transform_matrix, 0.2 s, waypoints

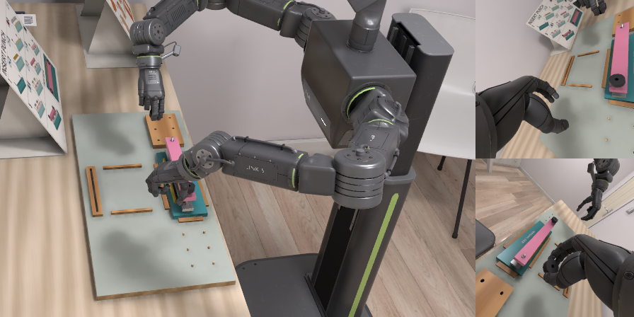R 509 -124 160, 1 0 -100, 0 100 0, 20, tips 12 22 104, 20 54 106, 5 54 105, -8 34 48, -18 34 43. L 537 199 173, 0 0 -100, -76 65 0, 42, tips 12 -12 104, 20 -67 105, 5 -67 105, -9 -34 55, -18 -32 50. Base. Camera 827 1305 1208, -29 -73 -62, -96 26 14
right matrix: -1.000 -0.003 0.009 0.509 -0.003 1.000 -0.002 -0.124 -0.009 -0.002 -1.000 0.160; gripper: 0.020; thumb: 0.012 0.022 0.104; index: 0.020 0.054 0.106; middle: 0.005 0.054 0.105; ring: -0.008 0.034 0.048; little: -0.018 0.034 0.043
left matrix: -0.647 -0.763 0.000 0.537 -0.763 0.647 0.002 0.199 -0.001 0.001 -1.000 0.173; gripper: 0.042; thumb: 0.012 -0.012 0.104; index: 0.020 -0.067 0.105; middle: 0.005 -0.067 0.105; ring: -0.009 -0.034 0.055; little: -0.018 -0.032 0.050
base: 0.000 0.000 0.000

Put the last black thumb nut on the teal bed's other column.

right matrix: -0.989 -0.146 -0.003 0.465 -0.146 0.989 -0.005 -0.103 0.004 -0.004 -1.000 0.130; gripper: 0.005; thumb: 0.014 0.040 0.098; index: 0.018 0.043 0.102; middle: 0.005 0.047 0.102; ring: -0.008 0.035 0.048
left matrix: -0.646 -0.763 0.000 0.537 -0.763 0.646 0.002 0.199 -0.002 0.001 -1.000 0.173; gripper: 0.043; index: 0.020 -0.066 0.105; middle: 0.005 -0.066 0.105
